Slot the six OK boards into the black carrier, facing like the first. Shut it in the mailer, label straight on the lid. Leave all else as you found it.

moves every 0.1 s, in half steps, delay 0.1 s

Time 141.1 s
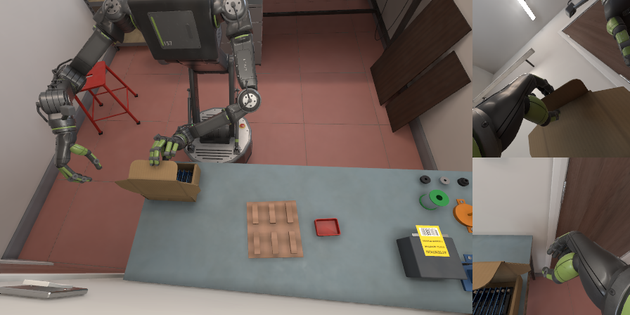C562 R373650321546585473458493409030t515524624i521569625m504570626r488570621l472572609e323643416 L421656328491494401500600494031t515476624i524431626m507429625r490460566l478460558e495668402

R522496497 L520476542508500504500l501501501
R529496497 L537476532520502511500e545498512
R531496495 L556474517533504516500i500498500e561492514
R530496494 L574472502547504518500e572486516
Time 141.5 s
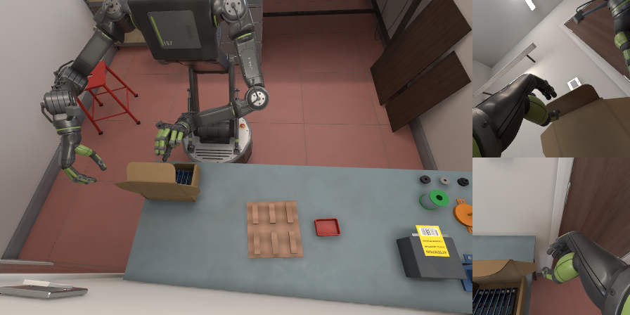C562 R378649320546585473458493409030t515524624i521569625m504570626r488570621l472572609e326643414 L427651335490505401494600505028t515475624i524434626m507431625r490460566l479461559e503669405

R531496495500498500500 L583472493554506521500e575478516
R531496495 L585472492556506524500i500499500e577466512
R531496495 L581474487556506524500e571456507
R528496495 L573478483558506523500e563448500
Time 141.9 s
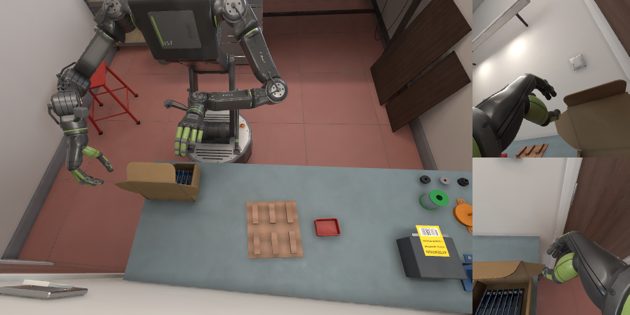C562 R385649318546585473459493409030t515524624i521569625m504570626r488570621l472572609e330643410 L444647333482542411480587545029t515475624i524431626m507431625r490460566l479461559e519664408

R525496494 L554486472558506523500
R520498498 L531494457559506525500
R512498499 L508502445559506525500
L496508439558508523500
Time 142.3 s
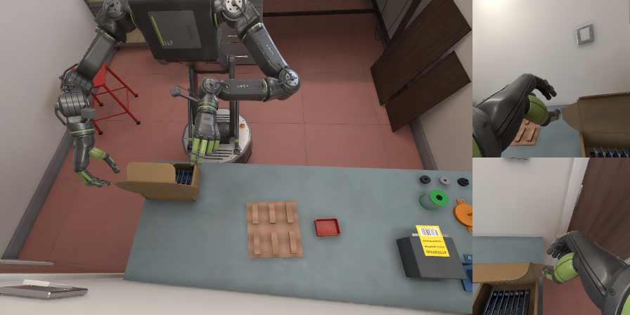C562 R390649317546585473459493409030t515524624i521569625m504570626r488570621l472572609e333643407 L454646326469572438470555578029t515475624i524431626m507431625r490460566l479461559e529653405

L491510438555508523500e469458456
R500496503 L493508444551506521500
L494506460539504517500
L496504476522502511500
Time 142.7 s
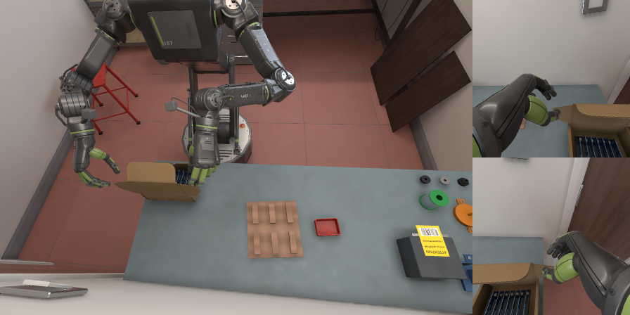C562 R390649316546585473459493409030t515524624i521569625m504570626r488570621l472572609e334643407 L452649314454584471469515594029t515475624i524431626m507431625r490460566l479461559e522645397

L499500491509500503500
L500498500503500500500
hold
hold
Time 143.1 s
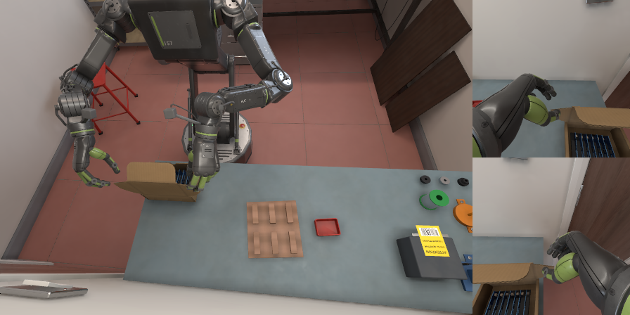C562 R390649317546585473459493409030t515524624i521569625m504570626r488570621l472572609e334643407 L451649312451585478469507595029t515475624i524431626m507431625r490460566l479461559e519643394

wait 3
L500498503
R500500503 L498498501
hold
hold
L500498503
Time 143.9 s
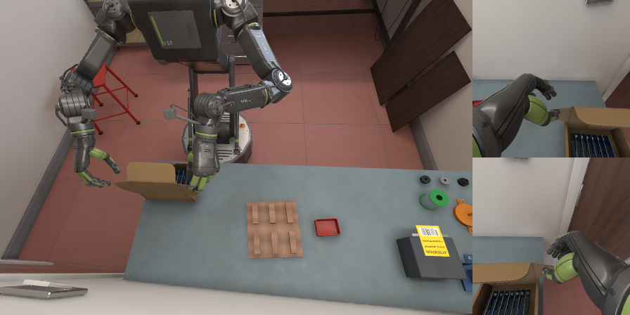C562 R390649317546585473459493409030t515524624i521569625m504570626r488570621l472572609e334643407 L451650311451585478469507595029t515475624i524431626m507431625r490460566l479461559e519643394

R500496503
R498500501498498501500 L500500503
R497512500493490505500 L498508501495508496500
R499528498489480508500 L499518498489516495500
R499540498486476508500 L499526498487522495500
R499542498487480506500 L499528498485524493500
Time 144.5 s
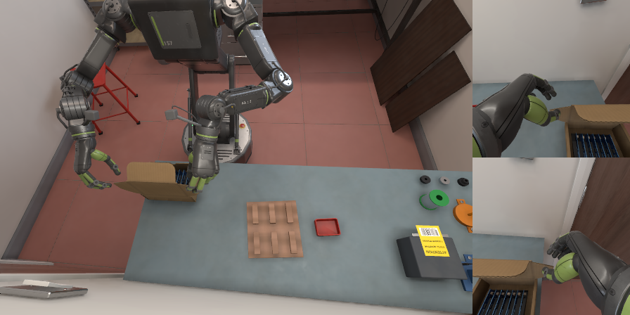C562 R390652316545585473467488406030t515524624i521569625m504570626r488570621l472572609e332644409 L451652311452585478475511596029t515475624i524431626m507431625r490460566l479461559e520644395

R499542498493488505500 L500532500488520494500
R500534500 L502534499493512497500
R501518502 L500532500497506500500
L500526503
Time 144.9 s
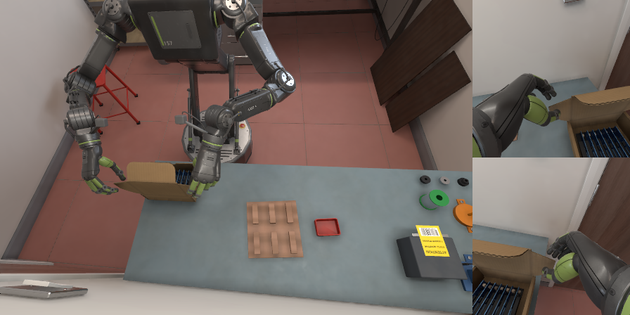C562 R389661315545585473477482404030t515524624i521569625m504570626r488570621l472572609e331649413 L451659310452585478490520598029t515475624i524431626m507431625r490460566l479461559e523648398

L500514503
hold
hold
hold
hold
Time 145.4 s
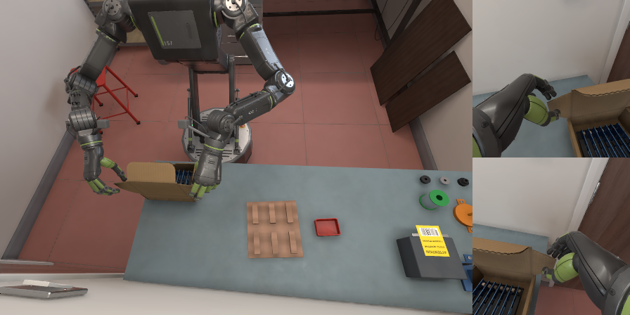C562 R390662315545585473477482405030t515524624i521569625m504570626r488570621l472572609e331649413 L451663310452585478491520598029t515475624i524431626m507431625r490460566l479461559e523649399

R500498503
Rt500505500i500495500m500494500r500495500l500495500 Lt500495500i500506500m500505500
hold
Rt500505500i500495500m500494499r500495500l500495500 Lt500495500i500506500m500505500
Rt500504500i500495500m500494499r500495500l500494500 Lt500496500i500506500m500505500
Rt500504500i500495500m500494500r500495500l500494500 Lt500496500i500506500m500505500
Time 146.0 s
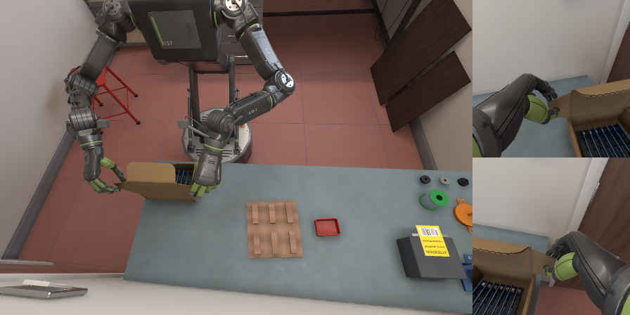C562 R389662315545585473477482405019t515530624i521564625m504563625r488565621l472566610e331649413 L451663310452585478491520598018t515470624i524438626m507436625r490460566l479461559e523649399

Rt500504500i500494500r500495500l500494500 Lt500496500i500507500m500506500
Rt500504500i500494500m500495500r500495500l500494500 Lt500496500i500507500m500506500
Rt500504500i500494500m500494500r500495500l500494500 Lt500496500i500507500m500506500
Rt500504500i500494500m500494500r500495500l501494500 Lt499495500m500506500
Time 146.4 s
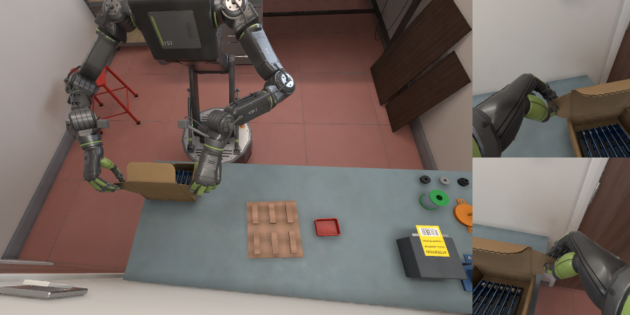C562 R389662315545585473477482405007t515535624i521557626m504556626r488558622l472558610e331649413 L451663310452585478491520598006t516465624i524446626m507444626r490460566l479461559e523649399

Rt500505500i500495500m500495500r500495500 Lt499495500m500505500
Rt500503500m500499499r500495500 Lt500499499i499504498m499501499
Rt500505498i500497498m500498498r500493500l500495500 Lt501494498i498506498m499503498r500500499
Rt501509496i499495497m501496497 Lt501489496i498507497m499505497r500500497l500500497
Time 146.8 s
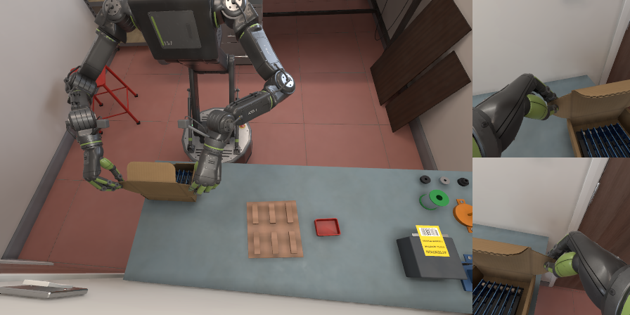C562 R389662315545585473477482405001t515537625i521552626m504553626r488552622l473553610e331649413 L451663310452585478491520598001t515464625i524449626m506447626r490460566l479461559e523649399

R501498502t501513495i499494497m501495498r500496500 Lt501486495i498508497m500505497
Lr500500497l501500497
Rt501511496 Lm500505497r500500497l501499498
Li497508497l501499498
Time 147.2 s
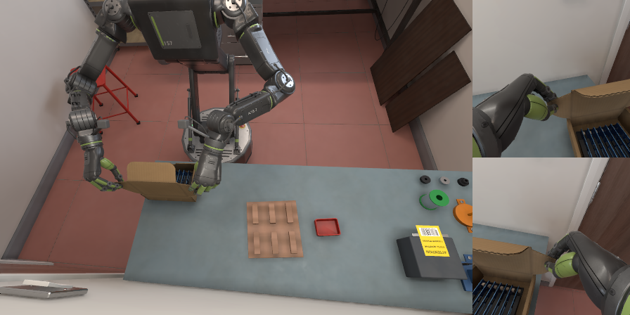C562 R390662315545585473477482404000t515538624i521552625m504553626r488547622l472549610e331649413 L451663310452585478491520598000t515462624i525449626m507448625r490460562l479461556e523649399

Lr500500497l500500498
Ll500500498
Lr500499497l500500498
L501498502500498500500
R500496503500504497500 L501498504501494502500m499505498l500499498
R501498504502510496500 L502498506504490502500r499499499
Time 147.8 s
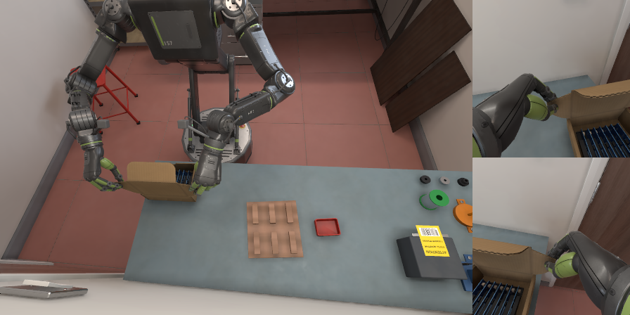C562 R390662315545585473476482405000t515538624i521552625m504553626r488547622l472549610e331649413 L451663310452585478489520597000t515462624i524449626m507448625r490459558l479460552e523650399

R501498509508520494500e507498493 L501498509511480505500
R504498512513528491500 L501498512516472509500e486500490
R504498512516532489500 L500498514517468510500m499506497r500499499l500499500
R505498514516532489500 L500498514517466510500
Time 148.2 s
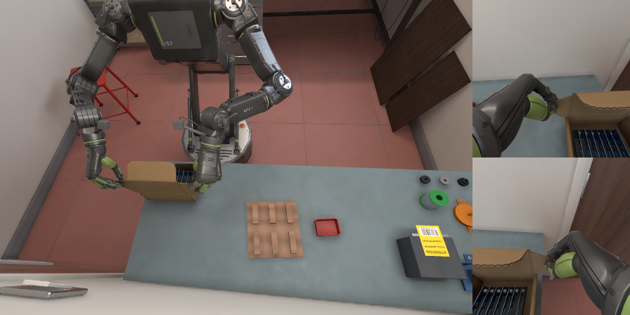C562 R390663317546584471460490409000t515538624i521551625m504554626r488547622l472549610e332650412 L451663312452584477472510596000t514462624i524450625m506447625r490458557l478459551e521650398

R506498515516532489500 L498498514517466510500
R509498516516534489500i500496499m500493497 L494498516517466510500
R513498518515534487500 L491498519517466510500t504487496i499505498m500508496
R517500520515534487500t504511497m500492496 L488498521518468512500
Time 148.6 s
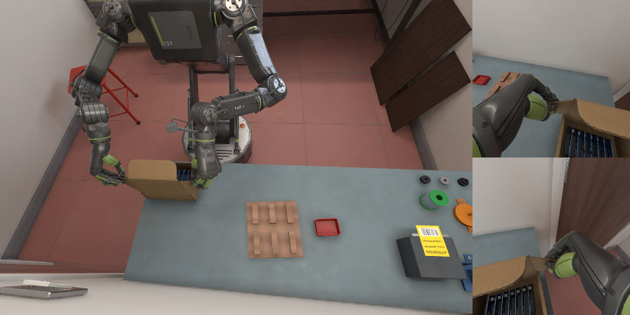C562 R391662319545584470438505422000t513538624i521550625m504555626r488547622l472549610e337650409 L451663315452584475448496585000t513462624i523451625m506446626r490458556l478458551e516651396

R520500522515534487500 L484498523518468512500
R525500522514532488500 L480500524515466511500
R528502519512532486500 L474500523514466512500e459500487
R531504520511532485500 L470502523513468515500
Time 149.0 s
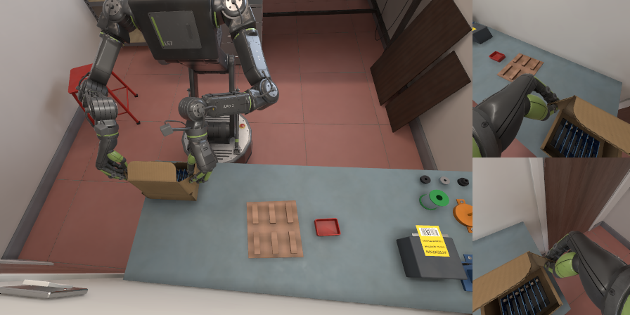C562 R394663323545583466421519442000t514538624i521552626m504553625r488547622l472549610e344652406 L448663319452583472428481567000t514462624i524450626m507448625r490458556l478458551e508652394

R535506522507530485500 L467504523508470514500
R533510523499526488500t503512496i499493497m501496498 L466508524502474513500t503487495i497508497m499505498
R532516524491520491500e516524509 L468514527494480512500
R529522528483514493500 L470520531485486510500
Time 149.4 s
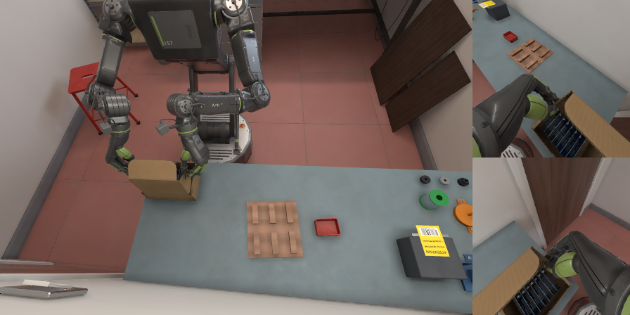C562 R400663327544579457412528461001t517537624i521554626m504552625r488547622l472549610e351654404 L443664324451579463417472548000t516464625i524448626m507449625r490458556l478458551e501654393

R522530531475506496500 L476526532476494507500m499503498
R516536530470498499500 L483532531469500505500
R513540530468496500500 L486536529465502502500e531542541
R512542528467496501500t499513496m500497499 L487540526465504502500t500484495i497511496m500502500e533538543
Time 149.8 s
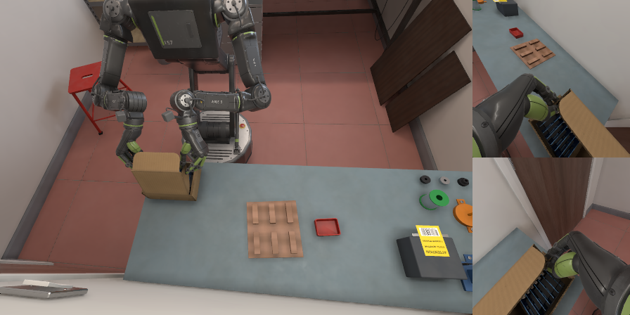C562 R402667333542567439410522462002t518537625i521555626m504553625r488547622l472549610e349662410 L441668330452567444415478547002t517465625i524447626m506449624r490458556l478458551e502663399

R510546525467494501500 L490542524467506501500e531538544
R508546521467494501500 L490544521467506501500e528534547
R507540517471494501500 L490538517470506502500e521528541
R509534513476494500500 L490532514476506500500e516520533
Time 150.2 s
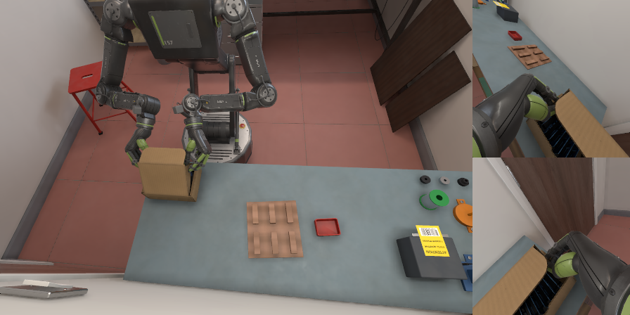C562 R402674337541549423410510458003t516537625i521555626m504553625r488547622l472549610e344671421 L441675334451549428415490551002t517465625i525446627m506449625r490458556l478458551e509670409

R509526509487494499500 L490522510487506499500
R511516502497494500500m500496498l490503501
Rt501512495l486504502 Lt498485495
Rl485504502
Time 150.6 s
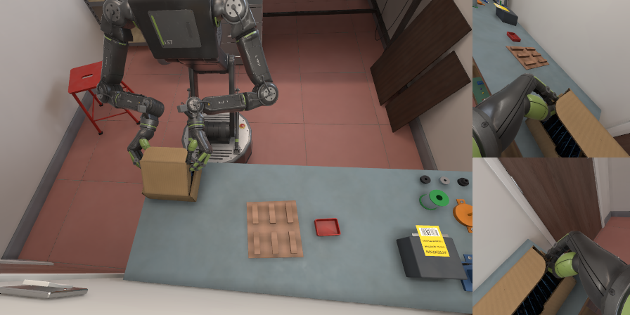C562 R402676338541542419410505457002t516537625i521556626m504553625r488547622l480547608e342673426 L441677335451542424415495552002t517464625i525446627m506449625r490458556l478458551e511673413

Rl484504502
hold
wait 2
R508510501502496499500t501506498i500495498m500498499l495501501 Lt497487495i497512496m500501499
R506506501500498500500t500501500i500499500m500499500l500499500 Lt497488496i497511496
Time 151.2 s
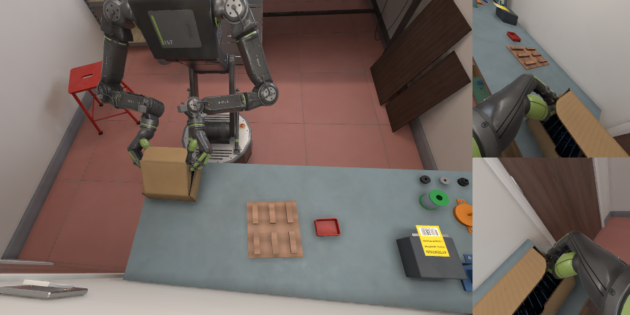C562 R402676338541542419410505457002t516537624i521556626m504553625r488547622l479549608e342673426 L441677335451542424415494552002t517464625i525446627m506449625r490458556l478458551e511673413

R504502502t500498500i500502500m500502500r500502500l499502500 L490508500t497489496m500499500
R501500502499498498500t500496500i500504500m500505500r500505500l500504500 L492508499502508499500t496490497i496510497
R500498500499500498500t500490500i500512499m500513500r499514500l496516502 L494506499t498490497i497508498m500502499
R498498501t499479500i500522498m500518500r500525501l493532501 L497506500502508496500r500500501
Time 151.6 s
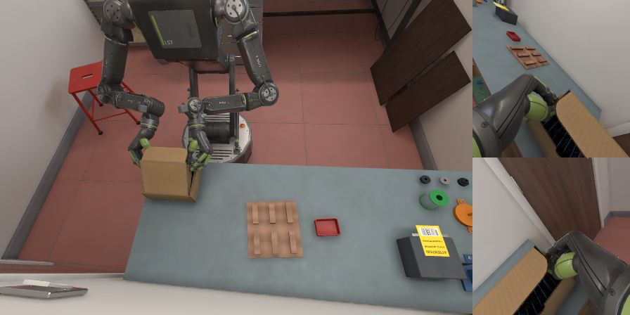C562 R402676338541542419410505457007t516535624i521559627m504555625r488550622l479550607e343673426 L442678335450542424415494553002t516465625i525448626m506448625r490458556l478458551e512673413

R497498502t499485500i499522497r499521501l494529500 L498506501t500491497m500502499l501501501
R493498505i499511499m500512500r500512500l497514500 L501504502500506497500i498506498
R491494509i499500500m500506500r500507499l499503500 L503504500500506497500r500500501
R491490511i500496501l500499501 L504504499l500500501
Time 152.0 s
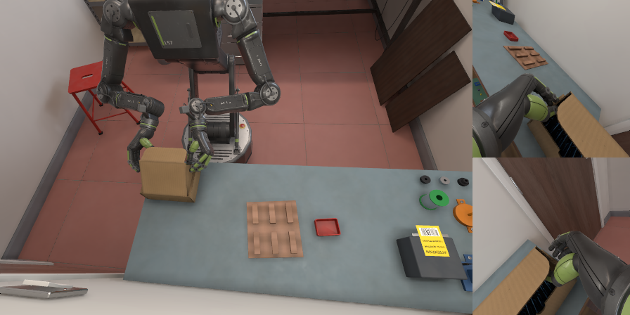C562 R401676339541541419410506458045t515517624i521582624m504574625r487574623l473580609e342673427 L442678334448542425417495555002t515466625i524449626m506450624r490458557l479459552e514673413

R491486516 L507504500500504497500
R488482521i501498500e481492504 L509504499500504497500
R477480523 L509504499500504497500
R464478522i500499500 L507502500500504497500i499504499
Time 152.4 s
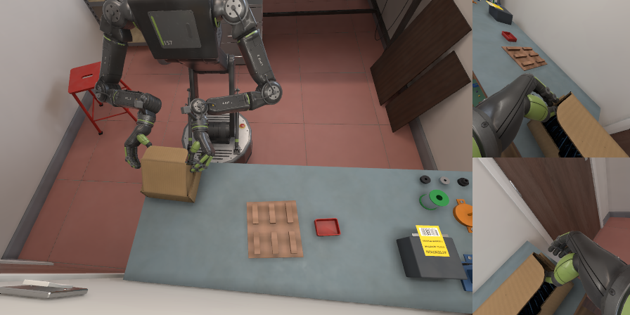C562 R399673342541541419410505458045t515517624i521577625m504577625r487578622l473580609e339672428 L443678334447542426418496556002t515466625i524450626m506450624r490458558l478459553e515672414

R450480523
R442478521501496504500
R461466510502486513500e445458512
R489450498506476523500e458448485
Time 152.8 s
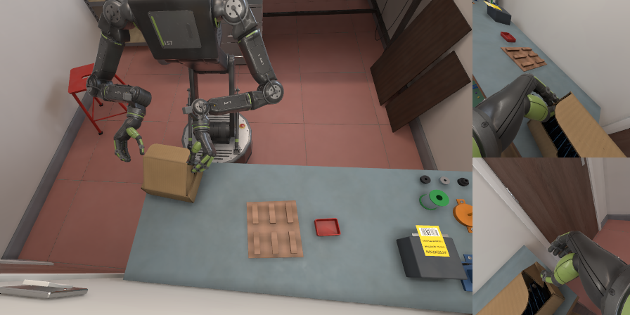C562 R389669347541542419410504456045t515517624i521577625m504577625r487578622l473579610e329669434 L444678334447542427418496557001t515466625i524449626m506450624r490458558l478459553e517672414

R516438484510466535500e474442462
R538432478511458541500e487436446 L503502500
R553440482512456545500
R564452487512454545500
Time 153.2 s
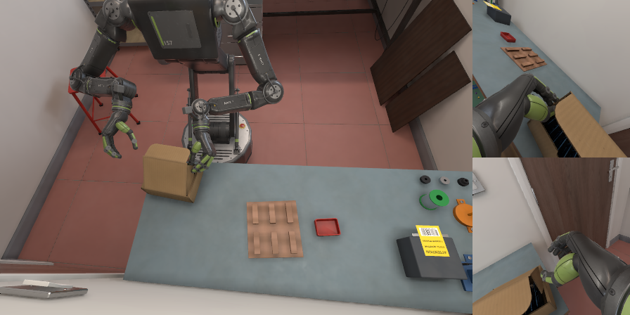C562 R391658345548558434425488436045t515517624i521577625m504577625r487578622l473579610e323656427 L444678334447543427418497557001t515465625i524449626m506450624r490458558l478459553e517672414

R575464492512454545500
R581478494512454545500e534450437
R585502499510456542500e542460444
R584524502509460538500e550476453
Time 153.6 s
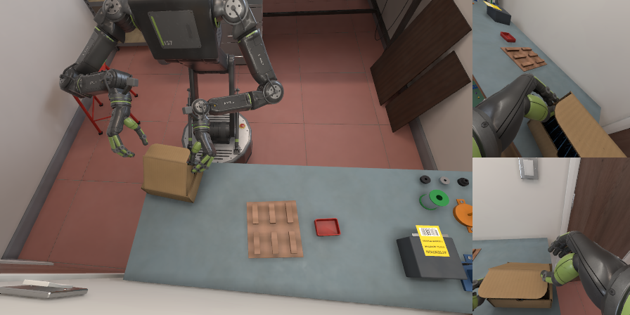C562 R406651343543579456459474413045t515517624i521577625m504577625r487578622l473579610e328645412 L444678334447543427418497557001t515465625i524449626m506450624r490458558l478459553e517672414

R576538503508468533500
R561542504506476525500
R537542501505484514500
R512536496
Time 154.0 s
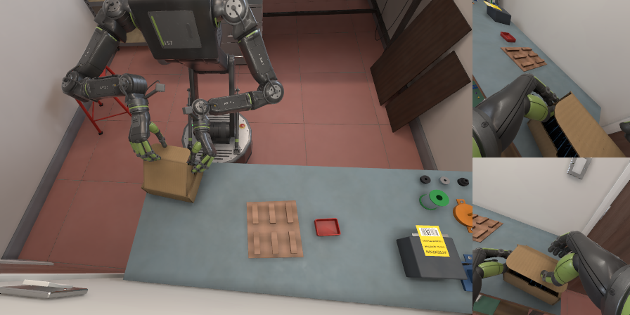C562 R422659344530591471489473404045t515517624i521577625m504577625r487578622l473579610e339642404 L444678334447542427418496557001t515465625i524449626m506450624r490458558l478459553e517672414

R499530496500500500500
R499522496
R500514500t499500500
hold
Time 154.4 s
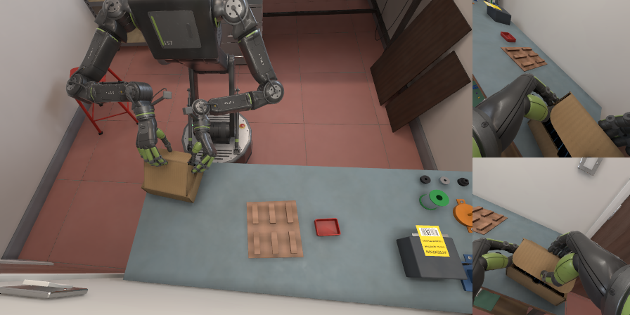C562 R424665343529592473492474404046t515516624i521577625m504577625r487578622l473579610e340644404 L444679334447543427418497558001t514465624i524449626m506450624r490458558l478459553e517672414

hold
Lt502491498r500500501
hold
R500508500
Rm500498500
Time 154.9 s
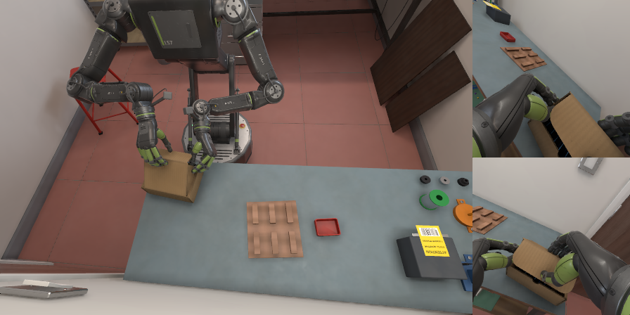C562 R424665343529592473492474404046t515516624i521577625m504578625r487578622l473579610e340645404 L444679334446542427419497558001t514465625i524449626m506450624r490458559l478459553e517672414

Rt499501500
Lt502493498i499503499
R500508503500504500500t499502501 L501496502t501498500i500501500
R500510507500506500500 L502494503t500501500i500499500m500499500
R501510512500510500500i500501501 L506490508t500503500i500497500m500496500
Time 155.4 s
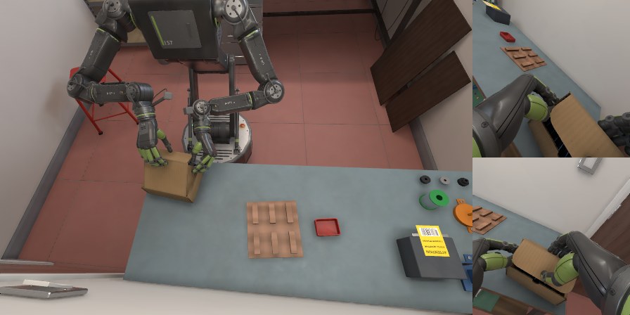C562 R424665343529592472491474404046t515517625i521577625m504578625r487578622l473579610e340645404 L445679334446542427419497558002t514467625i524449626m506450624r490458559l478459553e517672414

R502512513500514500500r500499500 L508484511t501504499i500494500m500494500
R500512514500514500500m500496500r500498499e512506496 L510478518t502508499i500483499m500487501r500500502l500501502
R500512514500512500500i500499500 L515474521t504507498i500485499m500489501r500500503l501502503
R500514510502508499500t502503499i500499499 L527472521t506504499i500490500m500492501r500499503l500501502e529486504
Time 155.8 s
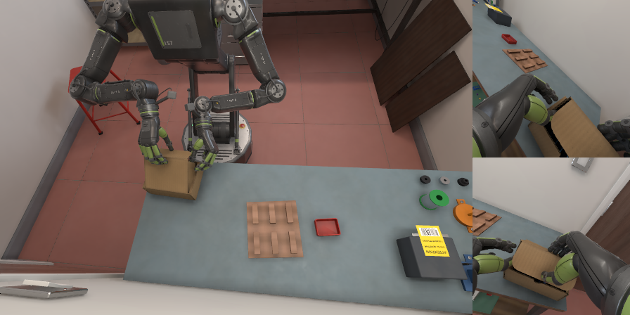C562 R424666344526591469483473405048t513515625i521578626m504579626r487580622l473579610e342646403 L446676336446542427419497558021t510476625i524440625m506440625r490458560l478460554e519671415

R500514507503506500500m500494499r500496500 L539472517500502497500t507499499r500500502l500500502e541478506
R501514504503504500500t503504499r500496500 L550472499498506487500t508494499i500501500r500500502l500500502e551466506
Rt501504499i500499500m499496499r500499500l500497500 L556476478496512473500t508489499i500501500e556454503
Rt498508499i500496500m499497499r500499500l500495500 L558482457493520459500t507484498r500501502l500500502e557444497
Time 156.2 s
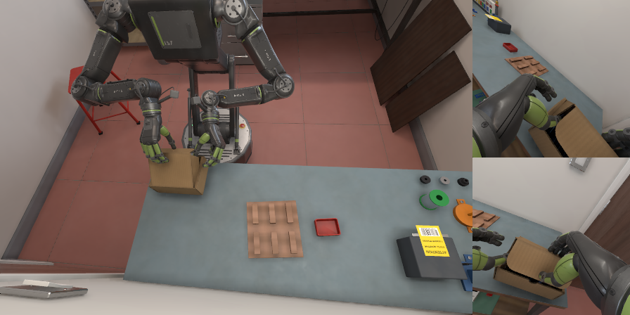C562 R425666345526591468481473406050t519513624i521577625m505579626r488578621l473579610e344646403 L454672337447545428421504561038t514488625i524434625m506435625r490458563l478460557e527667416

R493512500t496509499 L559488444489524446500t505481498e554440497
R493512497500502503500i499494499 L566492444488522440500t503478497e549440500
R493512493498502504500t497505500i499493499 L577492446486518439500t500475497r500501501l501500501e548444506
R494516487495504506500t498504500i499495500m500498500 L589494453485514437500t497475496e545448512
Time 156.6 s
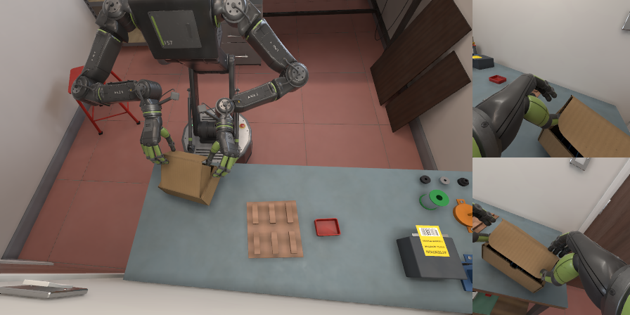C562 R425667344525591468480472406044t517519624i521578625m504578625r488578621l473575610e344646403 L466670326455559433441537572035t522485625i524435626m506435625r490459565l478460559e538655416

R494518485490504510500t499504500i500495500m500498500r500499500l500498500 L593494459485512437500t496481496r500501501e541454517
R497514485486504512500t499495501i500504501m500500501l500505500 L594494466484510438500t496500501e537458521
R496514488482504513500i500504500 L598494473484508438500t497507503
R497514492479504512500 L597492481483504441500t498508503
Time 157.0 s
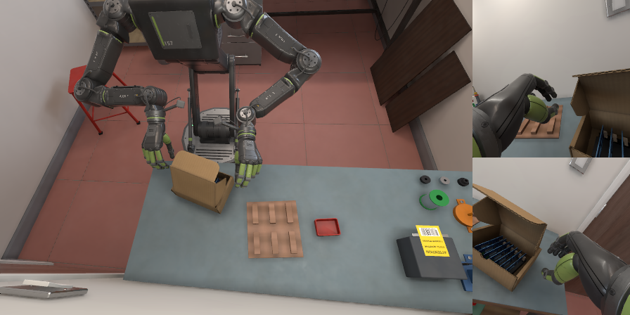C562 R424672340516590460480464409040t515520624i521574626m504576625r488577621l472577610e346648403 L488669316478565428473567569015t517465623i524435626m506435625r490460566l479460559e547645419

R499518498479504512500 L588492487485502447500t499505501
R501518504480502509500 L561492494489500464500
R501518509481502508500 L533494499493500480500
R500518510485502506500 L513496501
